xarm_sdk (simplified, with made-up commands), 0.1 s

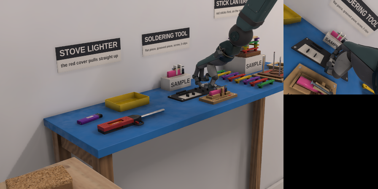R 546 204 17, 3 14 -99, 98 19 5, 4, tips 18 32 106, 19 59 108, 7 44 68. Base. Camera -535 919 391, 88 -39 -29, -41 -91 -4
arm.set_servo_cartesian([546.0, 204.3, 17.4, 177.0, -7.5, 101.6])
arm.set_gripper_position(35)
arm.move_thumb(18.2, 32.5, 105.9)
arm.move_index(18.8, 59.0, 107.6)
arm.move_middle(6.8, 43.8, 68.5)
base.move(0.0, 0.0, 0.0)

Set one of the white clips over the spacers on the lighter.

arm.set_servo_cartesian([533.8, 215.7, 38.8, 176.8, -9.2, 101.1])
arm.set_gripper_position(20)
arm.move_thumb(18.0, 33.4, 105.7)
arm.move_index(19.2, 56.7, 106.3)
arm.move_middle(6.7, 43.9, 68.6)
base.move(-0.1, 0.0, 0.0)
